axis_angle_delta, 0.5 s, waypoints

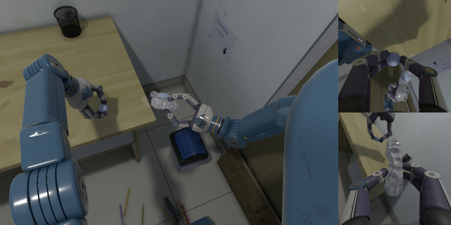R 621 -117 862, 75 65 -7, 50 -50 71, 28, tips 0 -23 145, 12 23 146, -12 23 146. L 702 96 846, 2 -45 -89, 83 -49 26, 20, tips 0 18 144, 12 -19 146, -12 -20 146. Camera 249 102 1500, 46 -27 -85, -38 -92 9

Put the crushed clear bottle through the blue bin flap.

right position: 1.9 -6.5 -7.0; rotation: 0.42 0.79 -0.45 19.3; gripper: 1.4; thumb: 0.0 0.9 -0.3; index: 0.0 -0.8 -0.2; middle: 0.0 -0.8 -0.2
left position: 2.4 4.7 -2.7; rotation: 0.65 -0.40 -0.65 32.1; gripper: 0.6; thumb: 0.0 -2.6 -1.2; index: 0.0 2.0 -0.8; middle: 0.0 2.4 -1.1
